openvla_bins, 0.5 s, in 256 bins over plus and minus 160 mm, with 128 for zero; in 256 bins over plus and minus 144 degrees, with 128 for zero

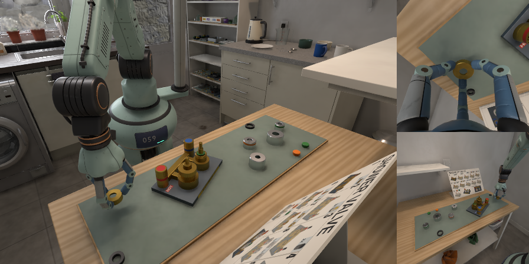R -207 151 545, 2 86 51, 90 20 -38, 35, tips 0 -24 146, 23 13 146, -23 13 146. Base. Camera 469, -2 -86 -51

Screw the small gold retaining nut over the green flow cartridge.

189 68 143 127 92 106 37 128 128 128 128 128 128 128 128 128 128 128 128
